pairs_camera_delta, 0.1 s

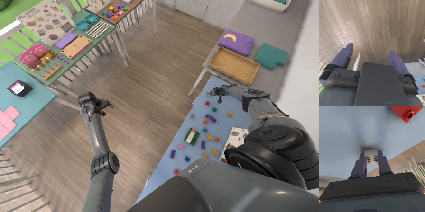R 502 -128 1047, -10 -4 99, -96 25 -9, 31. L -397 30 785, 0 32 95, 85 -50 17, 94. Base. Camera 1732, 0 -32 -95

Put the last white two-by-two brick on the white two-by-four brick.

R: position x=+0 y=-2 z=-6 grip=-30 | L: position x=+0 y=+0 z=+0 | base forward=+0 left=+0 turn_left=+0.0
